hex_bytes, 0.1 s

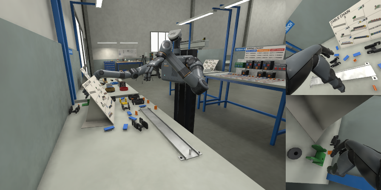R -514 331 1201, -57 82 -1, 5 2 -100, 18, tips 17 22 123, 26 70 125, 6 44 75, -13 40 67. L 63 143 932, 0 100 0, 80 0 60, 96, tips 17 13 122, 29 -106 123, 6 -107 125, -18 -107 121. Base. Camera 410, -1 27 96, 100 3 0

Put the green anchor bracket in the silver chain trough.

81681C80580E802815DD58008118008057ED800800800800800800800800800800800800800000800800800800800800800800800800800800800800800
